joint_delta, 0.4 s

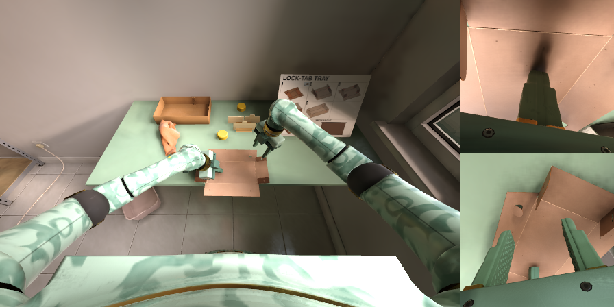R joints 53 22 -52 79 89 -109 -49, 525 -128 869, 3 18 -98, -82 -55 -13, 53. L joints 41 25 -64 85 66 -63 -28, 476 49 777, 24 -44 -87, 96 -2 27, 0. Torso joints 366. Base. Head 0 54. Camera 129 0 1393, 58 0 -81, 0 -100 0

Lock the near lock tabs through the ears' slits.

R495470514450463558612505 L499498499496500501499500 B500500500
